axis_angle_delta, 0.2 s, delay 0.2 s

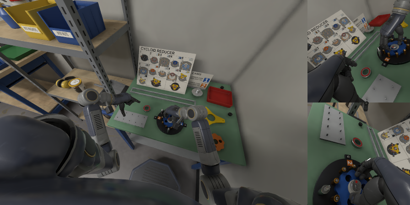R 428 5 38, 0 1 -100, 54 84 0, 40, tips 15 18 124, 23 73 125, 6 73 126, -10 40 60, -22 40 54. L 388 239 127, 4 -26 -97, -86 48 -17, 72, tips 15 13 123, 15 -105 124, 6 -43 74, -10 -40 66, -21 -39 60. Base. Head 16 54. Camera 103 21 643, 56 16 -81, 28 -96 0

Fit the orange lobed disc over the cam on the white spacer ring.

right position: 0.0 -0.2 1.4; rotation: -0.06 0.12 -0.99 0.3; gripper: 3.8; thumb: 0.1 0.1 0.0; index: 0.0 0.0 0.0; middle: 0.0 0.0 0.0; ring: 0.0 0.0 0.4; little: 0.0 0.0 0.4
left position: 0.0 0.0 0.0; thumb: 0.0 0.1 0.0; index: 0.0 0.0 0.0; middle: 0.0 0.0 0.0; ring: 0.0 0.0 0.0; little: 0.1 0.0 -0.1
base: 0.0 0.0 0.0
